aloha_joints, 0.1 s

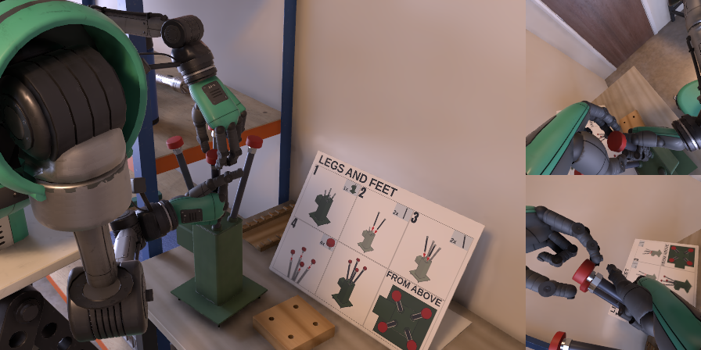R joints 4 -1 -51 73 79 69 30, 465 16 320, 91 35 23, 37 -92 -9, 0, tips 64 97 78, 22 44 57, 5 45 53, -12 44 53, -28 41 60. L joints 78 32 -86 102 86 -63 -29, 409 -18 392, 13 17 -98, 9 98 18, 35, tips 15 -22 124, 24 -72 125, 7 -72 125, -10 -40 65, -21 -39 59. Torso joints 439. Base. Camera -283 -741 897, 66 58 -48, 66 -75 1
[1.360, 0.552, -1.504, 1.786, 1.501, -1.106, -0.514, 0.36, 0.015, -0.022, 0.124, 0.024, -0.072, 0.125, 0.007, -0.072, 0.125, -0.010, -0.040, 0.065, -0.021, -0.039, 0.059, 0.073, -0.025, -0.884, 1.273, 1.376, 1.209, 0.516, 0.00, 0.064, 0.097, 0.078, 0.022, 0.044, 0.057, 0.005, 0.045, 0.053, -0.012, 0.044, 0.053, -0.028, 0.041, 0.060, 0.439, 0.000, 0.000, 0.000]

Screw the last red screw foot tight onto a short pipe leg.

[1.247, 0.617, -1.438, 1.990, 1.037, -1.110, 0.167, 0.36, 0.015, -0.022, 0.124, 0.024, -0.072, 0.125, 0.007, -0.072, 0.125, -0.010, -0.040, 0.065, -0.021, -0.039, 0.060, 0.061, -0.030, -0.879, 1.290, 1.391, 1.200, 0.479, 0.00, 0.065, 0.096, 0.080, 0.023, 0.045, 0.056, 0.005, 0.046, 0.052, -0.012, 0.045, 0.052, -0.029, 0.042, 0.060, 0.438, 0.000, 0.000, 0.000]
